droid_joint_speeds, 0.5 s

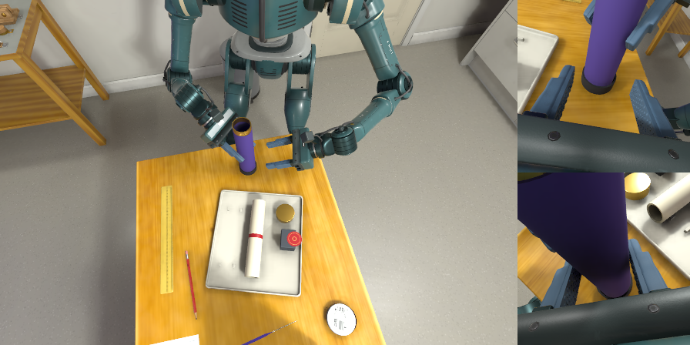R joints 14 15 -22 120 -130 77 155, 430 -17 106, 34 74 -58, 90 -43 -1, 48. L joints 23 39 -35 105 -81 58 -59, 423 57 86, 8 -91 -40, -100 -9 1, 60. Torso joints 328. Base. Camera 832 91 778, -45 -8 -89, -13 99 -2

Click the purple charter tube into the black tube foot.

[0.01, -0.01, -0.02, -0.01, -0.03, 0.02, 0.01, 0.65, 0.00, 0.00, 0.00, 0.00, 0.00, 0.00, 0.00, 0.45, 0.000, 0.000, 0.000, 0.000]
